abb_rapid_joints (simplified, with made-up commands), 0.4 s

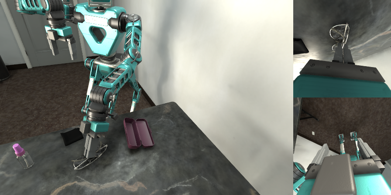R joints 106 3 -87 76 -75 98 -106, 441 52 221, 0 0 -100, 0 -100 0, 94. L joints 70 23 -46 29 48 -55 -29, 733 363 28, 56 4 -82, 39 87 31, 7. Torso joints 111. Camera 989 631 542, -76 -23 -61, -34 94 7
T_ROB_R: MoveAbsJ [106.0,3.1,-86.6,75.7,-75.5,97.9,-105.9], v10, fine, tool0;
T_ROB_R: g_MoveTo 94.0;
T_ROB_L: MoveAbsJ [69.8,23.2,-45.5,29.3,47.7,-55.5,-29.4], v10, fine, tool0;
T_ROB_L: g_MoveTo 6.8;
Set_torso [111.1];

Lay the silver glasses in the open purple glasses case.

T_ROB_L: MoveAbsJ [69.1,25.0,-44.8,32.5,49.1,-57.1,-31.8], v40, fine, tool0;
T_ROB_L: g_MoveTo 6.6;
